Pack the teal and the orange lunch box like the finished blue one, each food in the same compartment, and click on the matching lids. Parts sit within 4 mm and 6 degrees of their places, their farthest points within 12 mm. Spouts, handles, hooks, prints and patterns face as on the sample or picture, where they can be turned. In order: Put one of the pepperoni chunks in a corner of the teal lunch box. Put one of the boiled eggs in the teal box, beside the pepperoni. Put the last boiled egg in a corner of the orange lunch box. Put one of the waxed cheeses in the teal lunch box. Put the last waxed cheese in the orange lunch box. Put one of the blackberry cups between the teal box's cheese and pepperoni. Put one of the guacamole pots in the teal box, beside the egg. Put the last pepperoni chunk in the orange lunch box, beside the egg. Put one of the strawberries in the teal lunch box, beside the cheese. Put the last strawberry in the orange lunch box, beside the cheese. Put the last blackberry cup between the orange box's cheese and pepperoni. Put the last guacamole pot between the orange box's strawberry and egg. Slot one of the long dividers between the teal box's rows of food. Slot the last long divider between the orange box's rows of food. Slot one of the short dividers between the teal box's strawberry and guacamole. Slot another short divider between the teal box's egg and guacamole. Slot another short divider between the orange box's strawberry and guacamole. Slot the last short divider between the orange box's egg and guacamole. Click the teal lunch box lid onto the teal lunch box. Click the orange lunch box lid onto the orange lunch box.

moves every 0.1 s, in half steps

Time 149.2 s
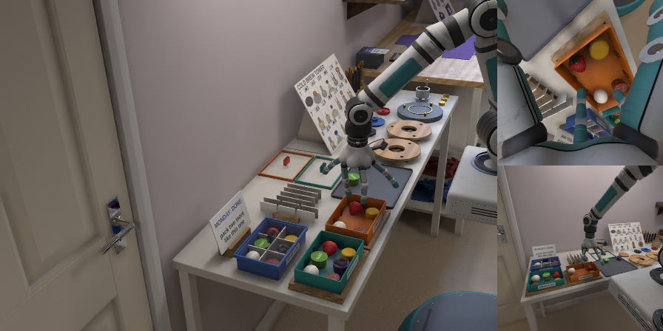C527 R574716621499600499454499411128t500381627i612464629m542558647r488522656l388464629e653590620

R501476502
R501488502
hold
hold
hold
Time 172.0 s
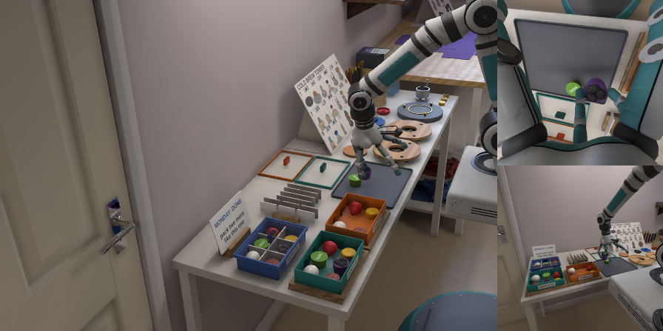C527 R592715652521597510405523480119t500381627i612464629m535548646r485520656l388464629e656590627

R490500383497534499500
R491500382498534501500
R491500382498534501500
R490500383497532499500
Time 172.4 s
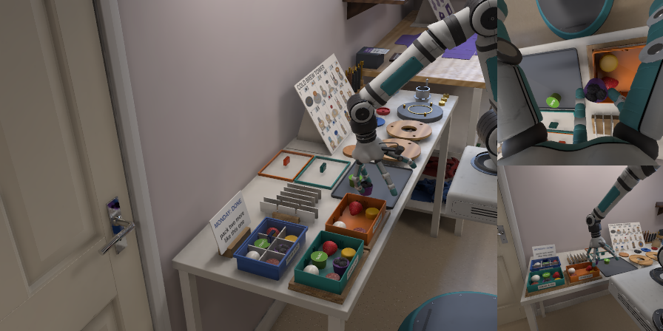C527 R590715626523597504403523505119t500381627i612464629m535548646r485520656l388464629e655590621

R489500386496530500500
R492508394497526502500
R494516409498520501500
R496524446497512499500
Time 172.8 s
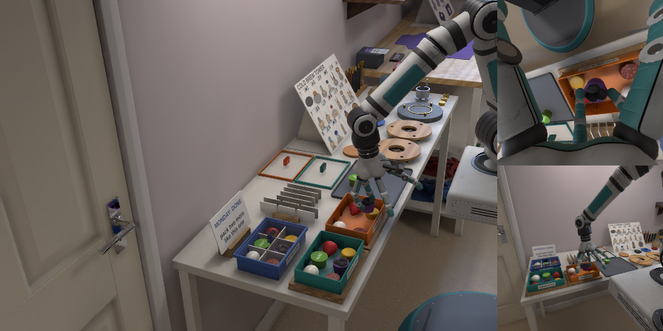C527 R588717604523597500405523522119t500381627i612464629m535548646r485520656l388464629e652591617

R498528482
R500520500
R501508502
hold
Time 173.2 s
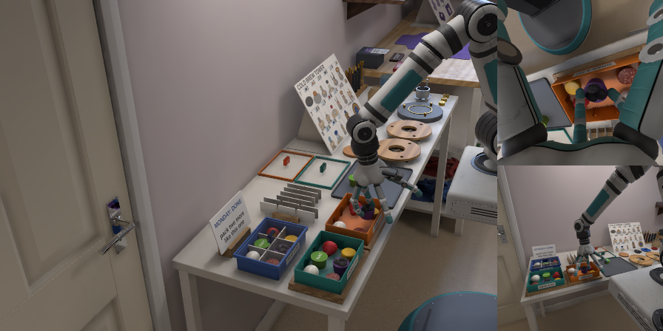C527 R587721604523597499405523522119t500381627i612464629m535548646r485520656l388464629e648592616

R503500501
hold
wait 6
R501510502
R501524502501500502500
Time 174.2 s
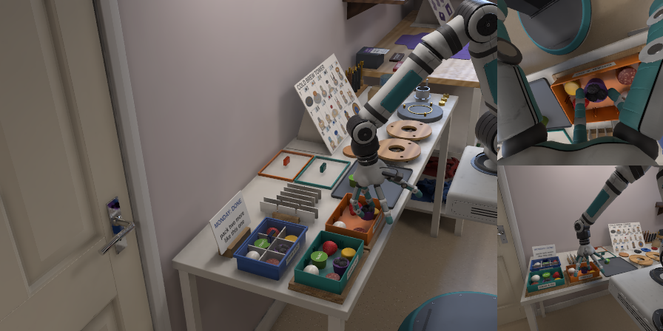C527 R587722604523597499405523522119t500381627i612464629m535548646r485520656l388464629e647592616

R503530501
R503528501
R504522502
R504514502
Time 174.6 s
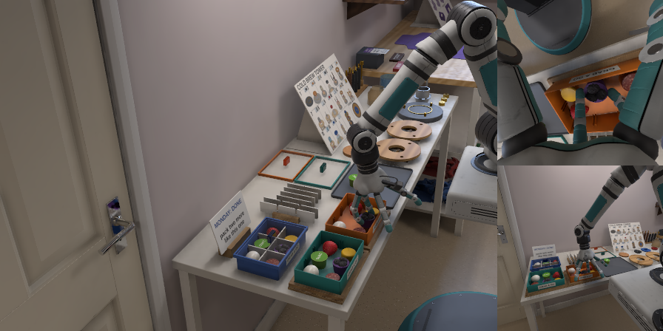C527 R588729604523597499405522522119t500381627i612464629m535548646r485520656l388464629e643594615

R501506502
R501502502
hold
hold
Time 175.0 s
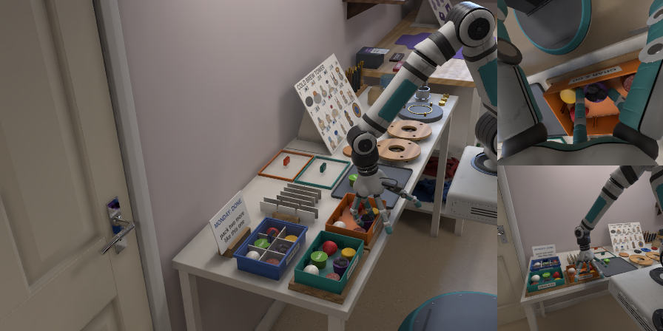C527 R588730604523597499405522522119t500381627i612464629m535548646r485520656l388464629e642594615

Rm506508500
Rm508511499
Rm508511499
hold
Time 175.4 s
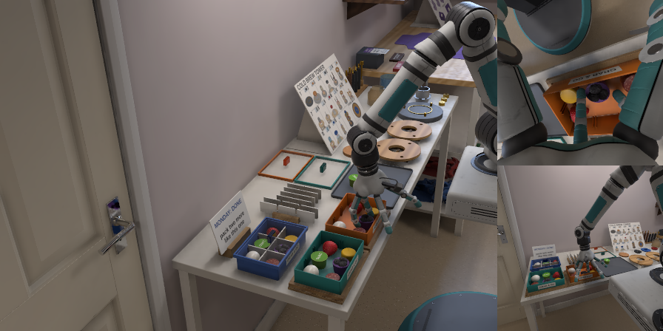C527 R588730604523597499405522522128t500381627i612464629m543559646r487522656l388464629e643594615

Rm500500501
hold
hold
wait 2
R503484501
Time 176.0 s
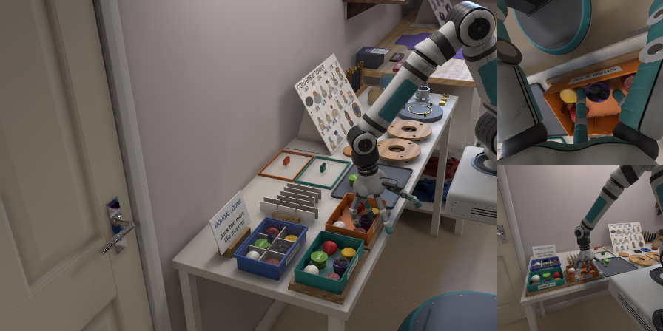C527 R588729604523597499405522522127t500381627i612464629m542558647r487522656l388464629e643594615

R503468505
R502446515501508502500
R501432528501520502500
R500450559502540503500
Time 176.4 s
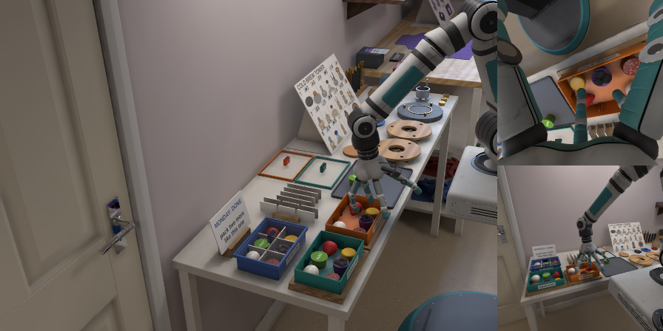C527 R587718609521598497408521533127t500381627i612464629m542557647r488522656l388464629e651591617

R499478588503558505500
R497494596503566505500
R497498592502568503500
R498500589499568503500
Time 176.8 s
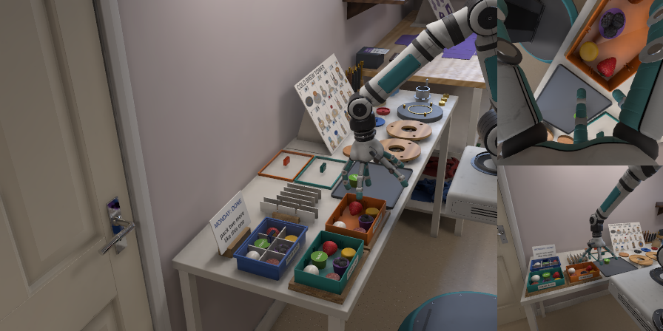C527 R586716629515598489436518574127t500381627i612464629m542557647r488522656l388464629e655590623

R498500587499566503500
R499498588498566501500
R499498591497566499500
R498502594496564498500
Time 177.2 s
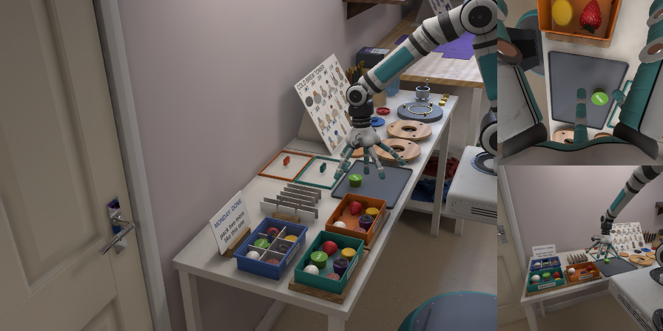C527 R585716649507598481481520596127t500381627i612464629m542557647r488522656l388464629e654590629

R499508588495556496500
R499514562498538497500
R500520531499518498500
R502514511500506500500
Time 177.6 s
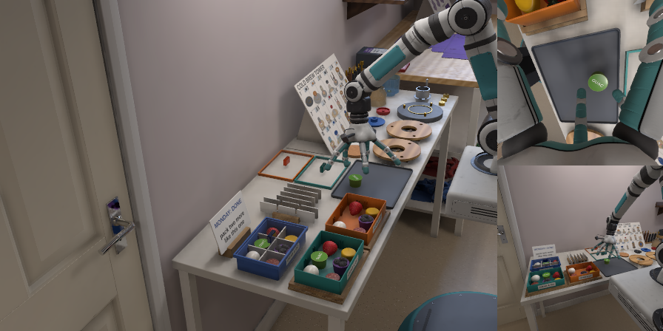C527 R585720660504597477506523597127t500381627i612464629m542557647r488522656l388464629e650593636

R502506503
hold
R502500499
hold
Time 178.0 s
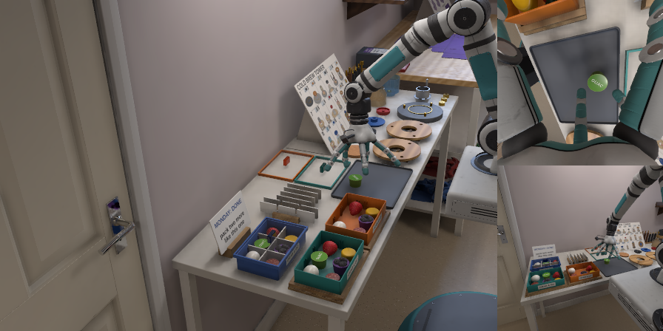C527 R585721660504597477506523597127t500381627i612464629m542557647r488522656l388464629e649593636

hold
R504512500
R507526500501500502500
R506536501
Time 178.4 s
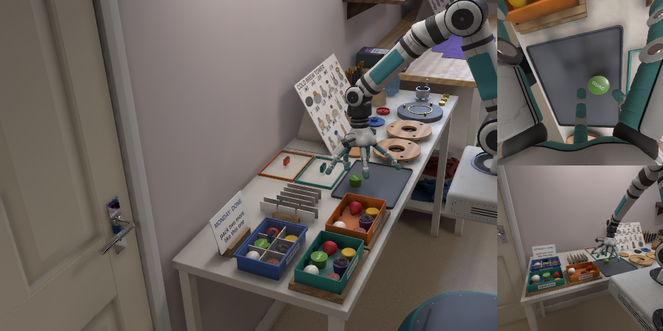C527 R585725660503597478505522597127t500381627i612464629m542557647r488522656l388464629e648594637

R503538501
R502534499
R502522499
R503510501
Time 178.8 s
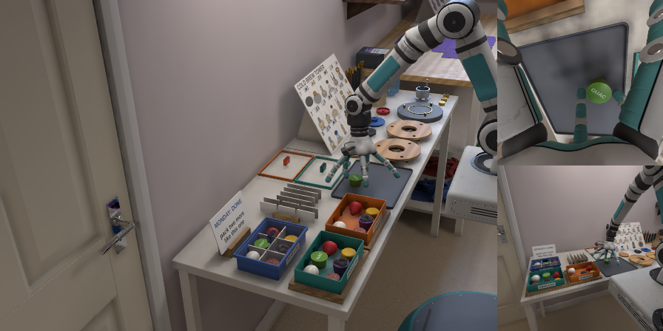C527 R585732660503597478505522597127t500381627i612464629m542557647r488522656l388464629e644596639

hold
hold
Rm494493500
hold
Rm495493500
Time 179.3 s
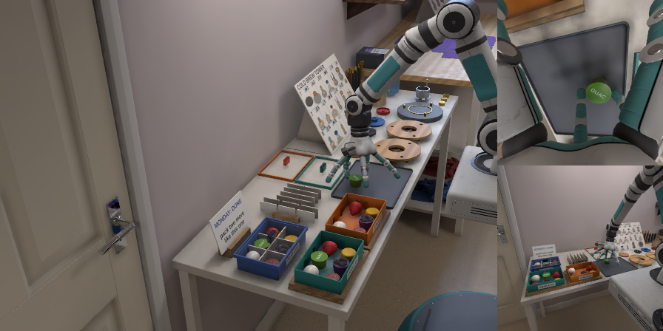C527 R585732660503597478505522597123t500381627i612464629m538553647r487522656l388464629e644596640

hold
Rm497495500
Rm495494499
Rm494494499
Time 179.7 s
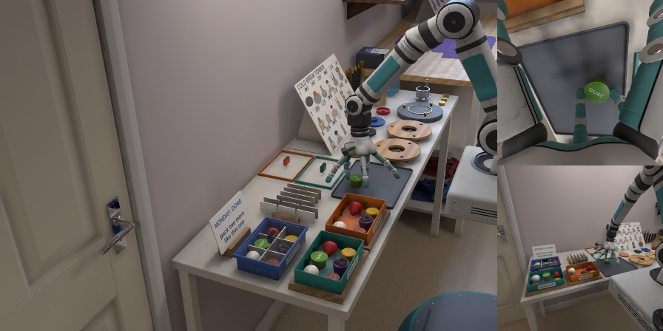C527 R585732660503597478505522597120t500381627i612464629m537549647r486521656l388464629e644596640

Rm494495499
Rm495497500
Rm496499501
hold
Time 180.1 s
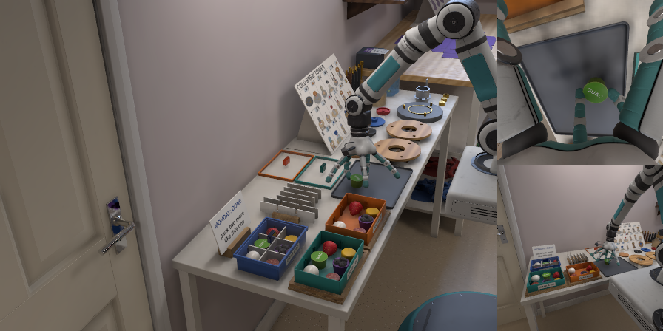C527 R585732660503597478505522597119t500381627i612464629m535548646r485520656l388464629e644596640

hold
R503484501
R502464499
R500436496498506501500
